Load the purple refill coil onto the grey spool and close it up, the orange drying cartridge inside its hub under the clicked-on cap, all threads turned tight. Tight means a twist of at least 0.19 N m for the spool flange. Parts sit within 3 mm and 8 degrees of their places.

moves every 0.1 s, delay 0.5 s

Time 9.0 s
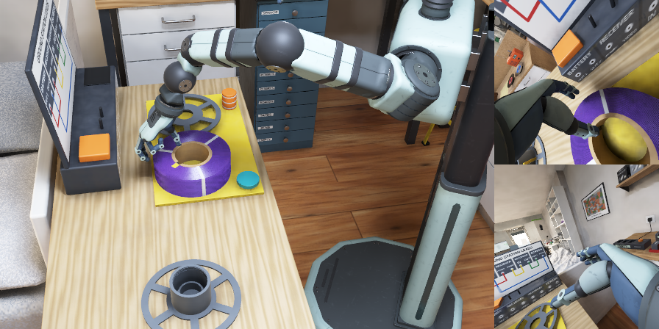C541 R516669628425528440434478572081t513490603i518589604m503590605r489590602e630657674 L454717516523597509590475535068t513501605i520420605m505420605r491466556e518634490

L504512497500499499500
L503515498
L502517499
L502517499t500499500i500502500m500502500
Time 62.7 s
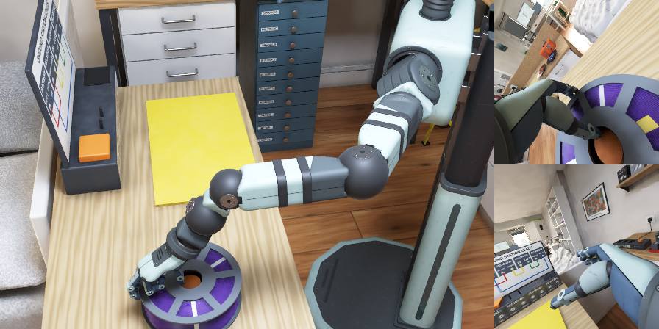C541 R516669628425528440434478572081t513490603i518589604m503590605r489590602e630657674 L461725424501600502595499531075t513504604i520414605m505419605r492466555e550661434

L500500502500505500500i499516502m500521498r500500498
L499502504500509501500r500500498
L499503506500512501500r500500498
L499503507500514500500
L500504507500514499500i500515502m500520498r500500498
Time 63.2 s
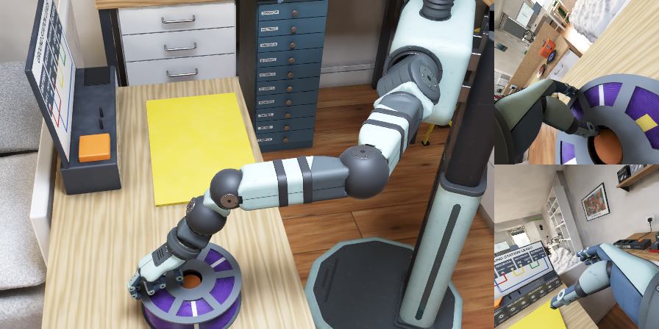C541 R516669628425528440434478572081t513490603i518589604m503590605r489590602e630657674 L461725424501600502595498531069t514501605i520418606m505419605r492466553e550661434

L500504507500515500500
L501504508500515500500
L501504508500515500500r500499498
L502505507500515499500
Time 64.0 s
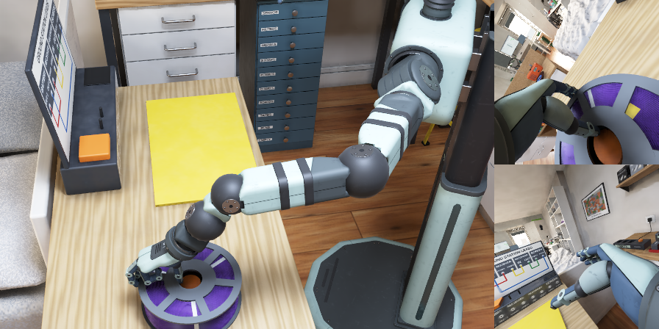C541 R516669628425528440434478572081t513490603i518589604m503590605r489590602e630657674 L460725429500600502600500500069t513501605i520418607m505420605r492466549e550661435

L504506508499515499500
L504506507500513499500
L504506504500510499500
L504506502500507499500
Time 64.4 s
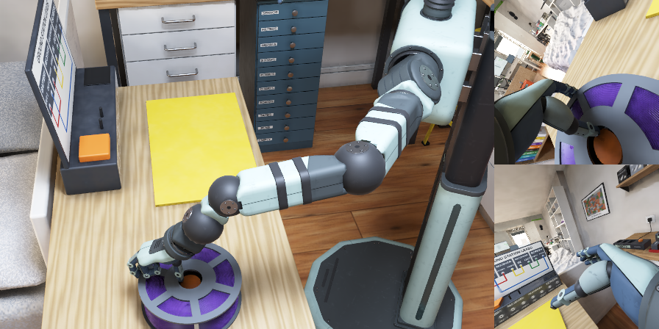C541 R516669628425528440434478572081t513490603i518589604m503590605r489590602e629657674 L461725432501600502598500479069t514501605i520418607m505420605r492465547e548660436

L504506501
L504506501500503499500
hold
Lt498462496
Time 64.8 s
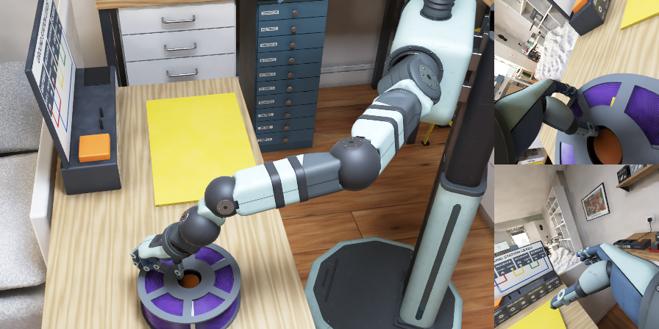C541 R516669628425528440434478572081t513490603i518589604m503590605r489590602e630657674 L461725435501600502592500460069t514501605i519418606m505420605r492464547e546659437

Lt498473499i500511502m501514499
L504505499t499492501i500503501m500504500
L504504499t500501500i500501500m500500501
L503503500i500501500m500500501
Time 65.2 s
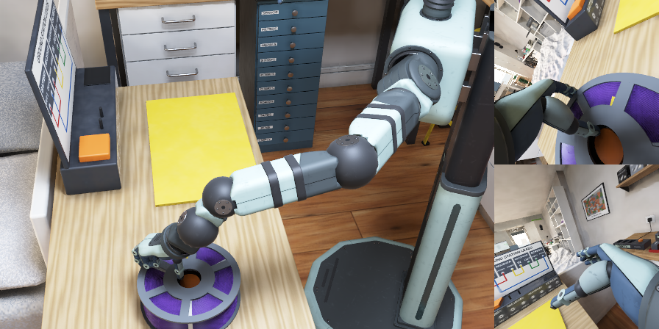C541 R516669628425528440434478572081t513490603i518589604m503590605r489590602e630657674 L461725436501600502589500455069t514501605i519418606m505420605r492464547e545658437

L504502500t500501500i501500500m501500500
L504500499i501499500m500499500
L504499499t500502500m500497499
Lt500503500m500496500
Lm500496500
Lm500499500
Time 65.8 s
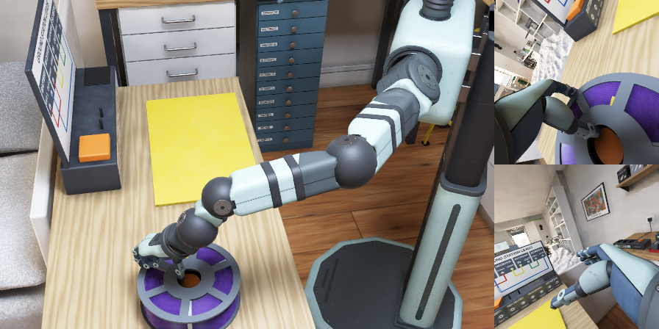C541 R516669628425528440434479572081t513490603i518589604m503590605r489590602e630657674 L461725436501600503589500454074t514504605i518416606m504418606r492464547e545658437

Li501503501
L502498501
L502494501
L503486501t499498500i501500500m501502500r500502509
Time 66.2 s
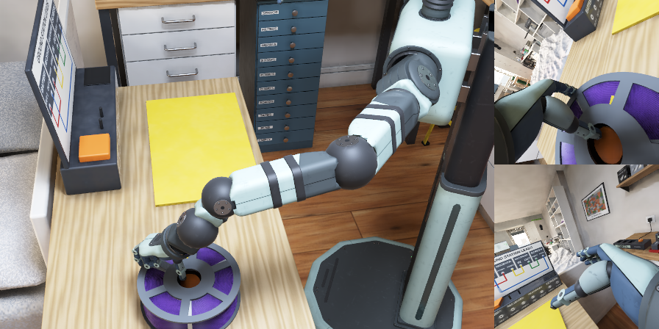C541 R516669628425528440434478572081t513490603i518589604m503590605r489590602e630657674 L462725436501600503589500454080t514506605i519414605m504414605r492464547e546658437

L505475505501499500500t499495500i501499500m501505500
L509468512504498499500m501505500
L517475526509495497500t499495501i500502500m500502500r500500502
L524486538514493495500t500484501i500510502m500508500r500500499
L528495543516493494500t499500500i500502500m500501500r500500501
L529499544517493493500t500504499i500502499r500500501
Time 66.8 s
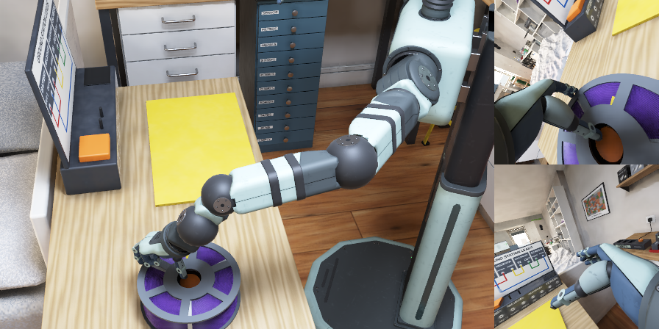C541 R516669628425528440434478572081t513490603i518589604m503590605r489590602e630657674 L462723436502600502589499454079t514506605i520415606m505414605r492465548e546658437

L529501545517493493500r500500501
L530503546517492494500e523529494
L530506545517492495500e526530496
L531509544517493495500e525534500
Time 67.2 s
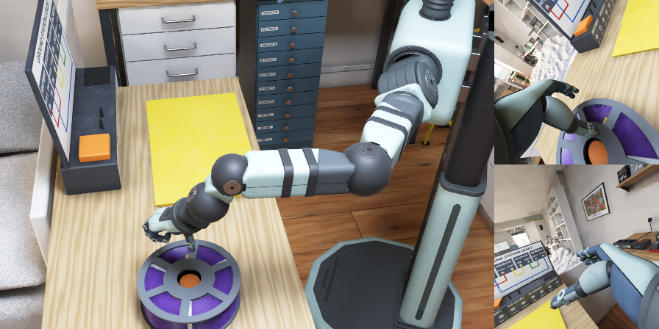C541 R516669628425528440434478572081t513490603i518589604m503590605r489590602e630657674 L467714444504599511591501458070t513500605i520416606m505419605r492466555e552661433

L529511545518493496500
L529515544517493496500
L529518543517493496500
L528518541517493497500
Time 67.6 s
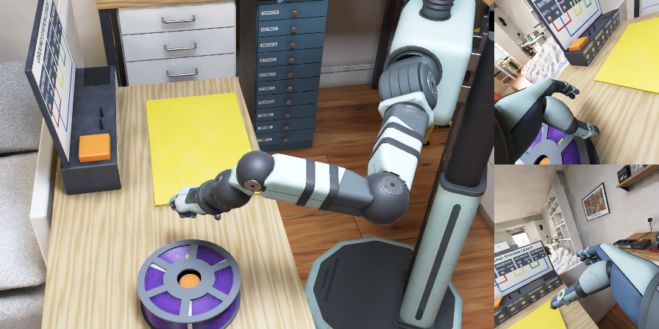C541 R516669628425528440434478572081t513490603i518589604m503590605r489590602e630657674 L480713466511592538595501470068t513501605i520420605m505420605r492466556e562674430

L525517536515493497500e528536516
L521515530512495498500
L515511522508497499500e518516509
L510508514505498499500e512502501
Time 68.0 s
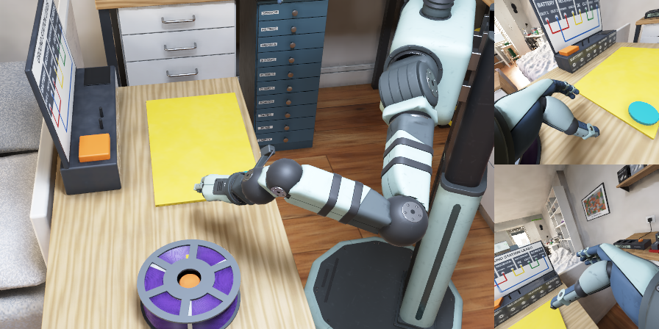C541 R516669628425528440434478572081t513490603i518589604m503590605r489590602e630657674 L492718485511580559598501481069t513501605i520420605m505420605r492466556e573689432

L505504506e507498498
L503501501501499500500e503499499
hold
hold
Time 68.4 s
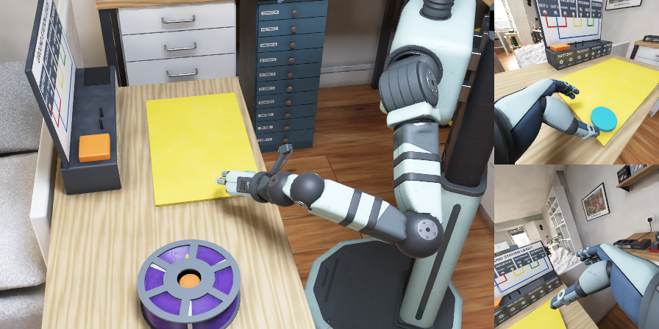C541 R516669628425528440434478572081t513490603i518589604m503590605r489590602e630657674 L501724499508566574599500489069t513501605i520420605m505420605r492466556e584704438

hold
L500500500t500501500i499498500m499506499
Lt500504500i497495500m499526491
Lt500507499i494493499m499537476
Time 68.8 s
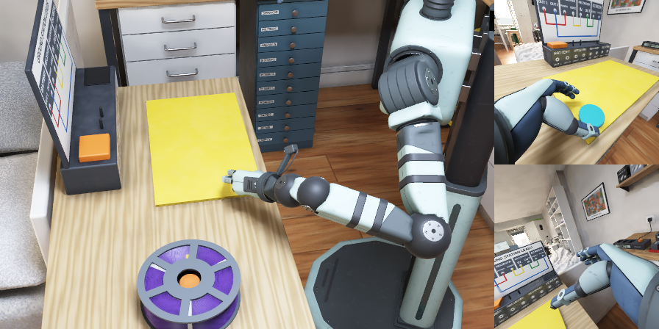C541 R516669628425528440434478572081t513490603i518589604m503590605r489590602e630657674 L504726505506561579600500492069t513501605i520420605m505420605r492466556e588704438

L501499500t500507499i494494499m500533466
Lt500505499m501518471
Lm500506485
Lm501502494
Lm500500495
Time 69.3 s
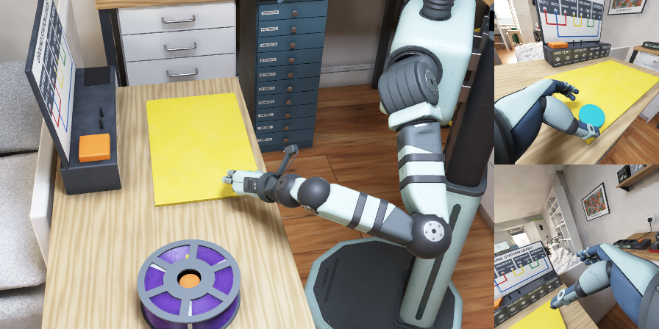C541 R516669628425528440434478572081t513490603i518589604m503590605r489590602e630657674 L504726505506561579600500492068t513502605i519418605m505424604r492466556e588704438

L501500500t500498501i500502501
L501504503501501500500t500496501i500504501
L502509507t500495501
L502513511t500495501i500505501
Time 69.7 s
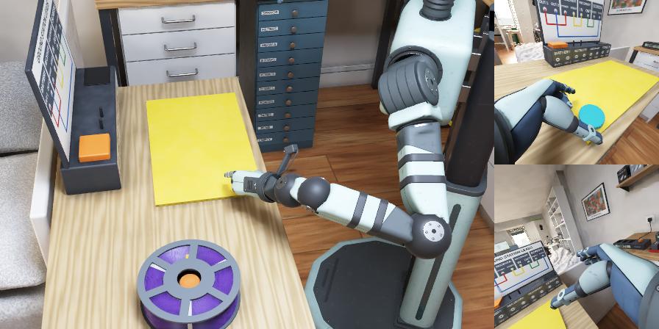C541 R516669628425528440434478572081t513490603i518589604m503590605r489590602e630657674 L504726505506561579600500492060t512510603i513411604m505463568r492466556e588704438

L502515512t500495501i500503500e499504503
L502514511t500493500i500500499e499503502
L502510508t500493500i500498499
L502505504t500500499i500497498
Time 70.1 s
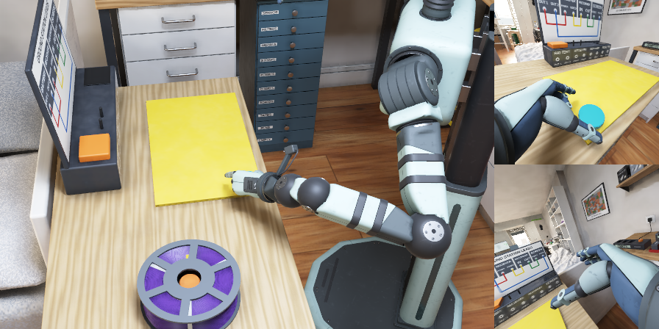C541 R516669628425528440434478572081t513490603i518589604m503590605r489590602e630657674 L504727505507561579600500492058t513509604i513414605m505463563r492466556e588704438

L501501501t500501499i500497498
Lt500502500i500495499
Lt500496500i500497499m500500499r500500499
Lt500499500i500494499m500501500r500500499
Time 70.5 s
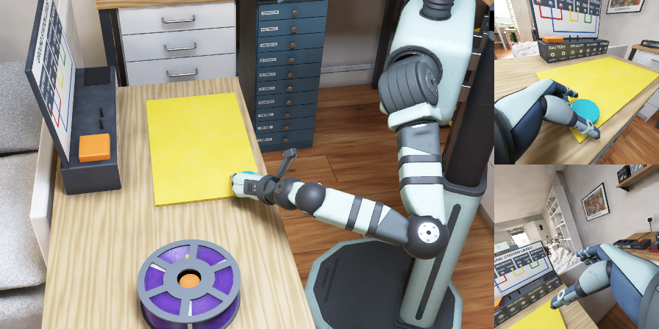C541 R516669628425528440434478572081t513490603i518589604m503590605r489590602e630657674 L504733510507560579600500491046t513502606i513422607m505463563r492466556e587706439

Lt500497500i500500499r499500500
Lt500497499i500502499r500500501
Lt500497500
Lt500497500i500504500m500499500
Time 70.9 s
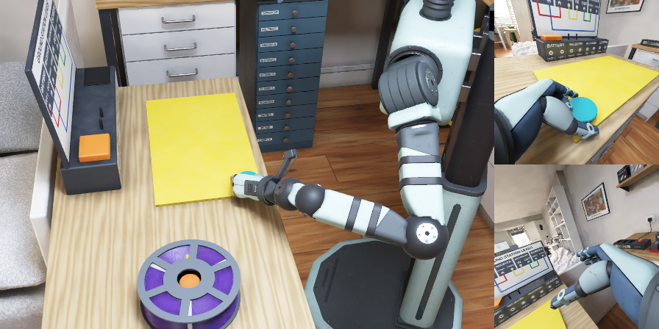C541 R516669628425528440434478572081t513490603i518589604m503590605r489590602e630657674 L504734511507560579600500491044t513500605i513423607m505463563r492466556e587707440

Lt500496500i500505500
Lt500497500i500505500
Lt500497500i500504500
Lt500497500i500505500
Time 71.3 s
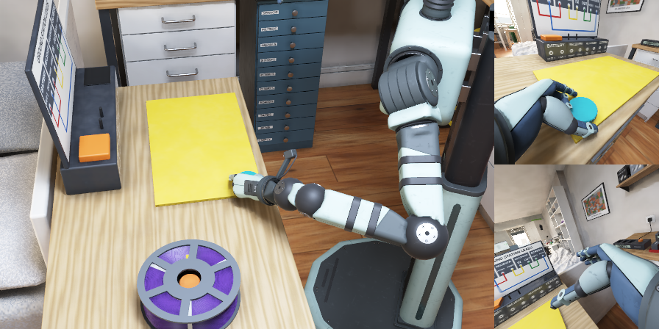C541 R516669628425528440434478572081t513490603i518589604m503590605r489590602e630657674 L504734511507560579600500491043t513497605i513419606m505464563r491466555e587707440

hold
Lt500499500i500503500r500500499
Lt500493500i500508500m500500498r500500498
Lt501487499i501513499m500500497r500500497
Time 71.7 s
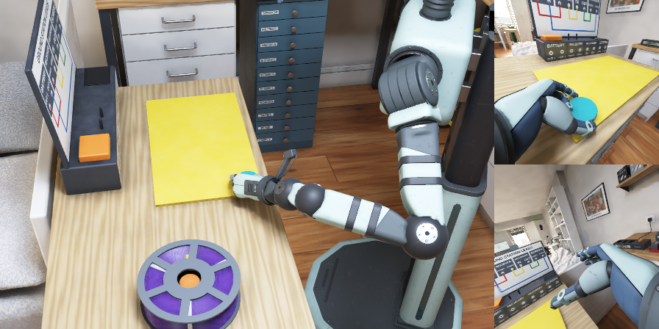C541 R516669628425528440434478572081t513490603i518589604m503590605r489590602e630657674 L504734511507560579600500491035t513493605i513426605m505463563r492466556e587707440

Lt501486499i501513499
Lt501485498i501515499m500500497r500500498
Lt501484498r500500498
Lt501485498m500500497r500500498
Lr500500498
L501498500
L501494499m500500498r500500498
L501487499
L500475498
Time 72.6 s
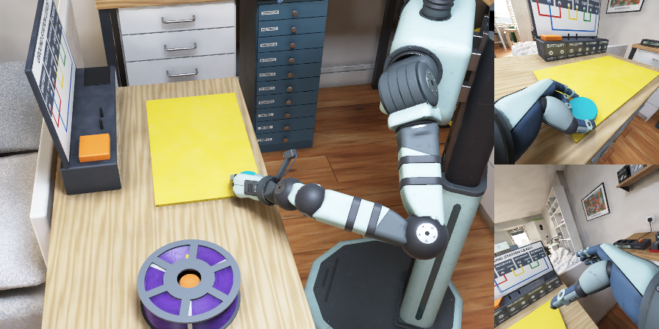C541 R516669628425528440434478572081t513490603i518589604m503590605r489590602e630657674 L504734511507560579600500491032t513490605i513429605m505463558r492466552e587707440

L499465494500498500500m500500498r500499498e495488493
L496460483500495500500e499487492
L492462472501491500500e503488493
L488472461501487500500e508492496
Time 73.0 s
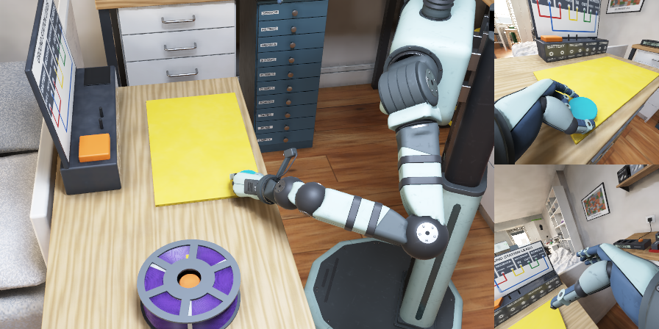C541 R516669628425528440434478572081t513490603i518589604m503590605r489590602e630657674 L504733511507560579600500492032t513490605i513429606m505463556r492466550e587707439

L485484453500485500500m500499499r500499499e511497499
L484494449500484500500e511501501
L484499449500483500500e510502501
L484501449500483500500e508501501
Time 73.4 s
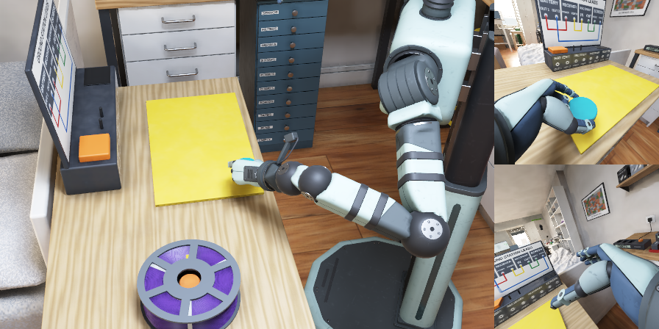C541 R516669628425528440434479572081t513490603i518589604m503590605r489590602e630657674 L503719506503561579600500497032t513490605i513429606m505463554r492465548e586702437

L484501450499483500500e505500501
L484502449499483500500e503501501
L484503450500483500500
L483504450500483500500
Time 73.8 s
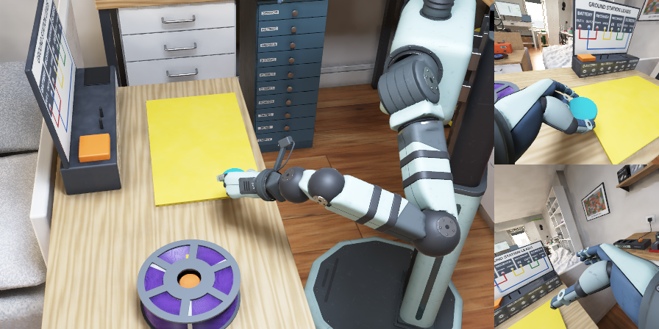C541 R516669628425528440434479572081t513490603i518589604m503590605r489590602e630657674 L496713487486560578598499519032t513490605i513429606m505462553r492464547e590700436

L484504450500483500500
L484505450500482500500e494501500
L485505453499483500500e492502501
L486505458499485500500
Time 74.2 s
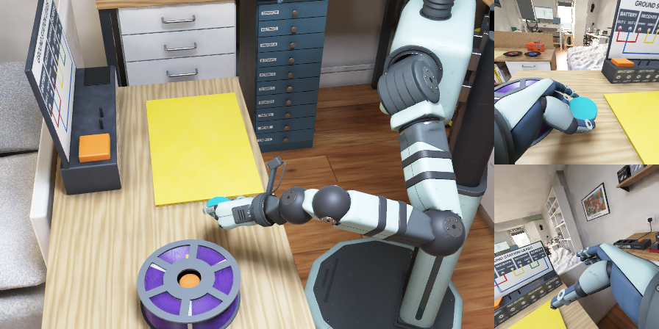C541 R516669628425528440434478572081t513490603i518589604m503590605r489590602e630657674 L488714465467561572591499542032t513490605i513429606m505462553r492464547e592700436

L489505465500488500500
L492504475500491501500
L496502485500494501500
L499500493
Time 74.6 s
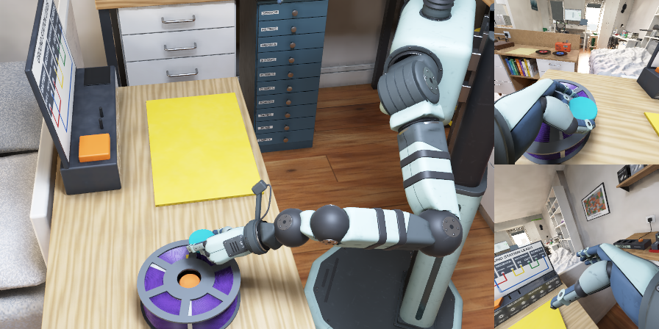C541 R516669628425528440434478572081t513490603i518589604m503590605r489590602e630657674 L481716446453560564580498560032t513490605i513429606m505462553r492464547e591700436

L500499498499499500500
hold
hold
hold
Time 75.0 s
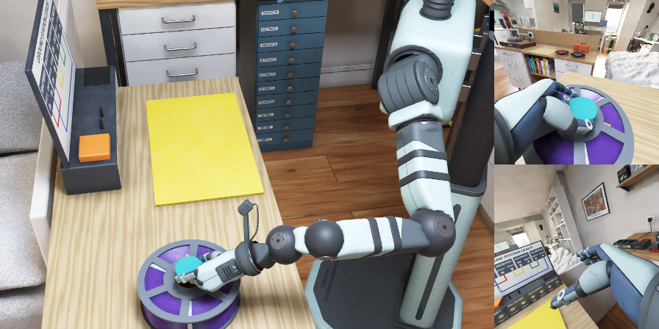C541 R516669628425528440434478572081t513490603i518589604m503590605r489590602e630657674 L475719430441560554567499574032t513490605i513429606m505462553r492464547e588699435

hold
L502498501
hold
hold
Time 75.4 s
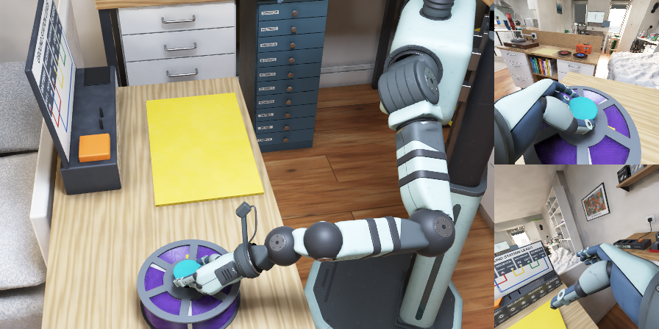C541 R516669628425528440434478572081t513490603i518589604m503590605r489590602e630657674 L475719429440561553566499575032t513490605i513429606m505462553r492464547e587699435

L501500500
L502502500
L502503501
L502505501
L501505501
L501505500t500486498
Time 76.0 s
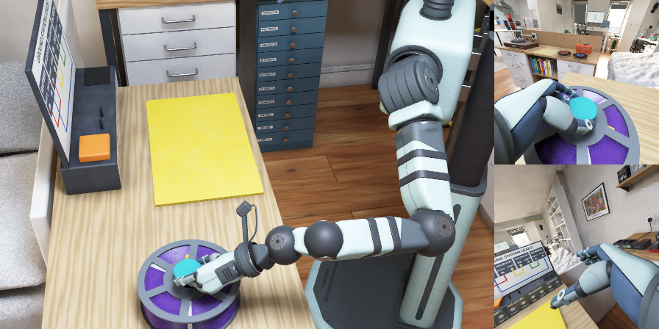C541 R516669628425528440434478572081t513490603i518589604m503590605r489590602e630657674 L475719429440561553566499575032t513490605i513429606m505462553r492464547e587699435

L501504500
hold
hold
Lt500489499i501512499
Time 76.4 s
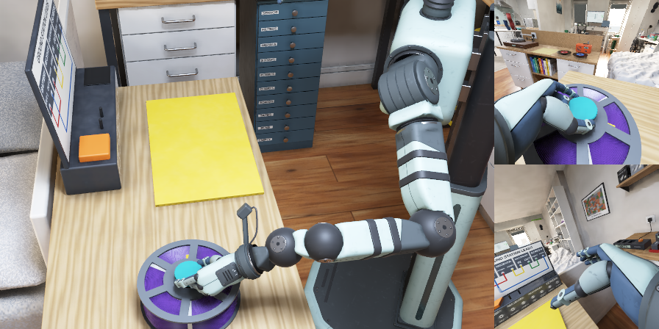C541 R516669628425528440434478572081t513490603i518589604m503590605r489590602e630657674 L475721430441561553566499575032t513490605i513429606m505462553r492464547e588700435

Lt500496500i500504500
Lt500501500i500499500
hold
L501500500t500501500
Lt500501500i500499500
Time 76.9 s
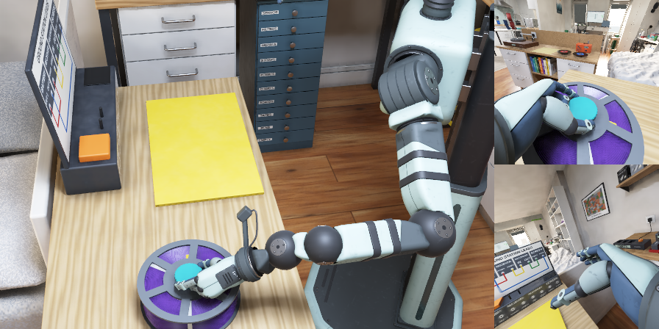C541 R516669628425528440434478572081t513490603i518589604m503590605r489590602e630657674 L475722430440560553566499575034t512491604i513428605m505462553r492464547e588700436

Lt500503500i500497500
Lt500509500i500493500m500501503r500501503
Lt500510500m500501506r500502505
Li500498500m500502506r500502506
L501498501t500502500m500500506r500501505
L501494501t500499500m500500504r500500504
L500490499t500498500
L495487493e491495497
L490488487m500500501
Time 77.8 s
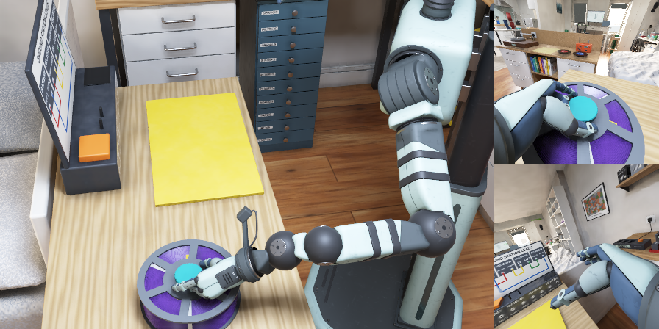C541 R516669628425528440434478572081t513490603i518589604m503590605r489590602e630657674 L475722430440561553566499575042t513497605i513422606m505463554r492465548e588700436

L486492484
L486499484
L491504489
L497508495
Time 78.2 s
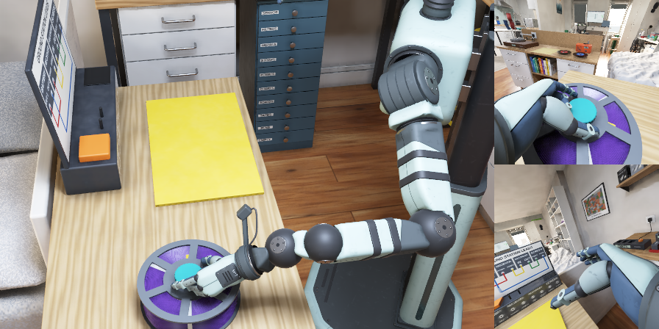C541 R516669628425528440434478572081t513490603i518589604m503590605r489590602e630657674 L475720430440561553566499575046t513501605i513421606m505463561r492466555e588700435

L501510499
L502510501
L502512501
L501513501t495499500
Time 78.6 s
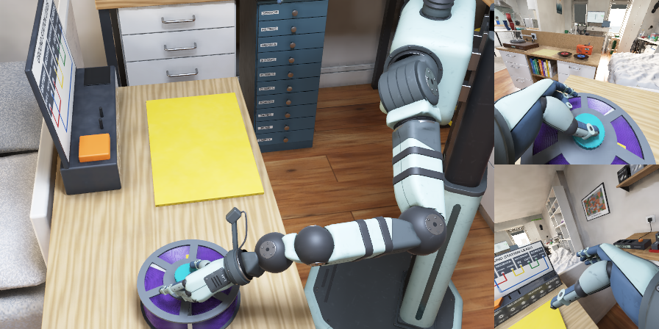C541 R516669628425528440434478572081t513490603i518589604m503590605r489590602e630657674 L470718423441560553566499575045t513500605i513421606m505464562r492466555e581696433

L500511502t493499500
Lt490499500
Lt488499500
Lt486498500
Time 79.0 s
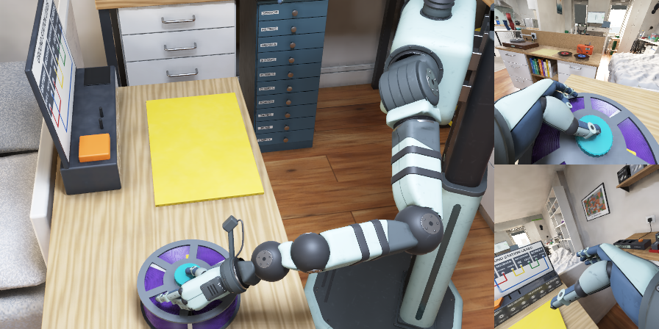C541 R516669628425528440434478572081t513490603i518589604m503590605r489590602e630657674 L469720422440560553566499575045t517500605i513421606m505463562r492466555e580696433

Lt485500500i500498500
L500504502t483504500i499495500
L500498502t483508498i500492499
L502487503t482512495i500493498
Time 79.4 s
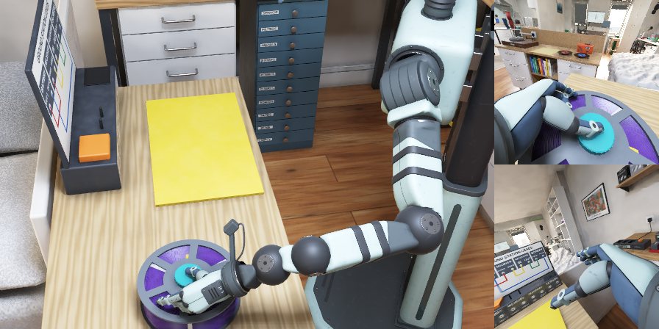C541 R516669628425528440434478572081t513490603i518589604m503590605r489590602e629657674 L469722422440559554566498575046t522501604i513421606m505463562r492466555e580696434

L506475504t483512494e503497498
L513464507t491508495e507498498
L521458512t506501501
L526459517t511498503
L527461519
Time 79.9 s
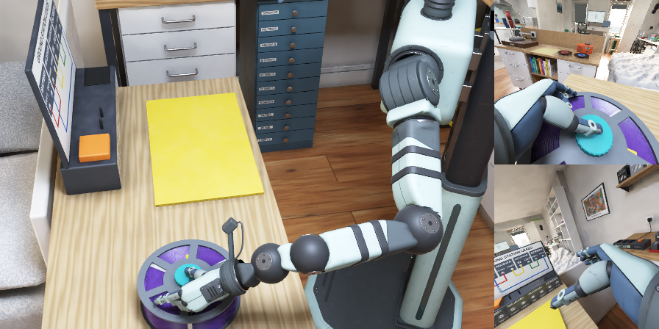C541 R516669628425528440434478572081t513490603i518589604m503590605r489590602e630657674 L469721422440559554566498575048t519501606i513417606m505463562r492466555e580695433

L525468517
L522473514
L515481509
L510488506
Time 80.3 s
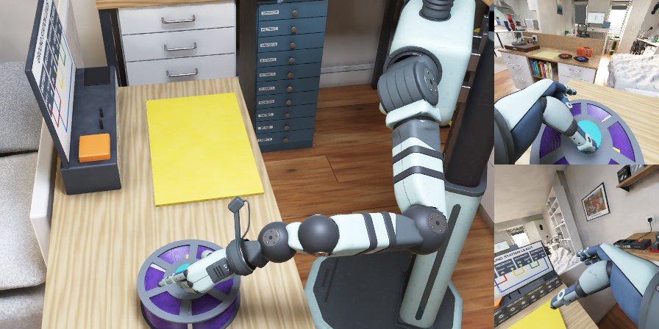C541 R516669628425528440434478572081t513490603i518589604m503590605r489590602e630657674 L473708425440561553566499575062t503514600i513415605m505463562r492466555e583694432

L505494503
hold
hold
hold
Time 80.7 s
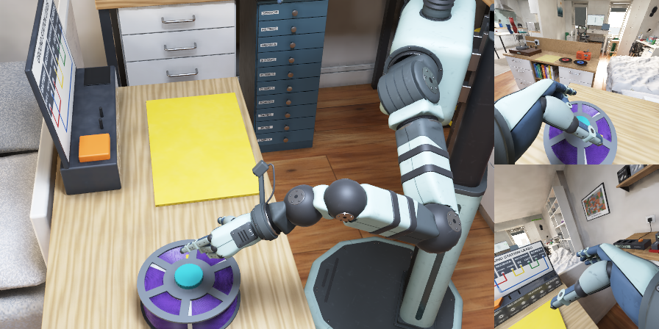C541 R516669628425528440434478572081t513490603i518589604m503590605r489590602e630657674 L483695431440561552565499576059t512511603i513415605m505463562r492466555e588693432

hold
hold
hold
hold
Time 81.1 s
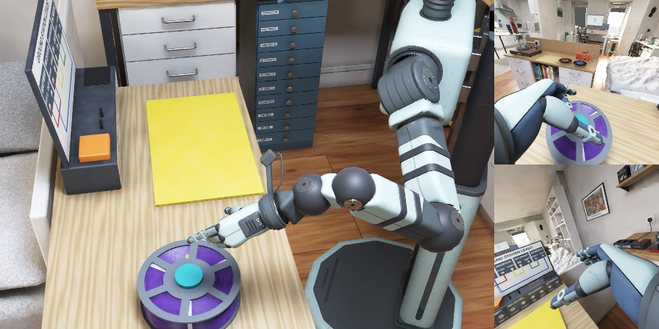C541 R516669628425528440434478572081t513490603i518589604m503590605r489590602e630657674 L486692433441561552565499576059t512511603i513415605m505463562r492466555e589692432

hold
hold
hold
hold
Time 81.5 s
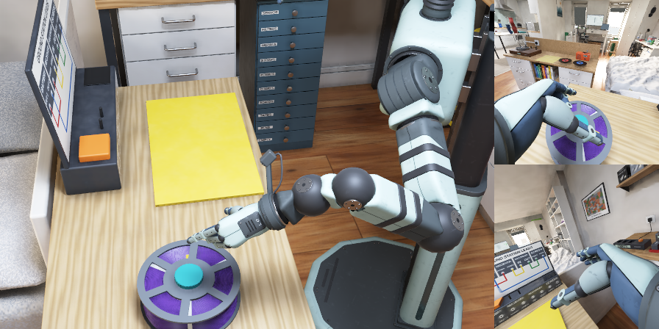C541 R516669628425528440434478572081t513490603i518589604m503590605r489590602e630657674 L486692433441561552566499576059t512511603i513415605m505463562r492466555e588692432

hold
hold
hold
hold
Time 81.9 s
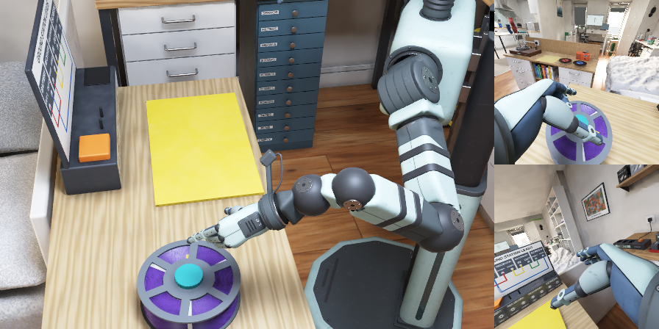C541 R516669628425528440434478572081t513490603i518589604m503590605r489590602e630657674 L486692433441561552566499576059t512511603i513415605m505463562r492466555e588692432

done
